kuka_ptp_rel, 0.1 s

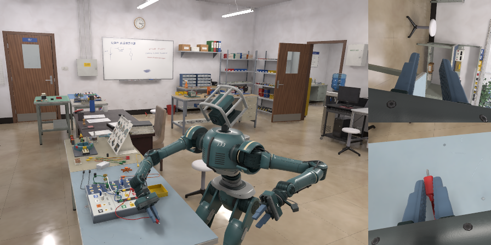R joints 72 17 -78 63 -67 58 -56, 560 50 80, -3 75 -66, 100 -2 -7, 12. L joints 94 122 -97 126 -105 20 -92, 398 502 233, 93 1 -35, 34 -25 90, 30. Torso joints 352. Base. Camera 1246 1022 846, -64 -73 -23, -76 66 2

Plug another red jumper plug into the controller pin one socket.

R: PTP_REL {A1 2.70, A2 1.18, A3 -0.73, A4 1.59, A5 0.72, A6 1.67, A7 6.06}
R: GRIP(0.0)
L: PTP_REL {A1 0.01, A2 0.00, A3 -0.06, A4 0.00, A5 -0.07, A6 -0.03, A7 0.03}
